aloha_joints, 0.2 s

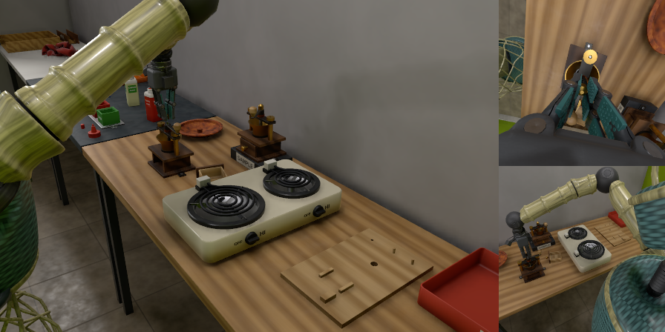R joints 121 3 63 91 123 68 -10, 682 214 195, 0 1 -100, 99 -10 0, 13. Torso joints 629. Base. Camera 22 -1004 667, 57 69 -44, 77 -64 -1
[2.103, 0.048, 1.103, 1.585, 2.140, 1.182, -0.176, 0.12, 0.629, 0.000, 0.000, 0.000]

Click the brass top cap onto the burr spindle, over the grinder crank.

[2.103, 0.051, 1.103, 1.587, 2.139, 1.181, -0.177, 0.00, 0.630, 0.000, 0.000, 0.000]
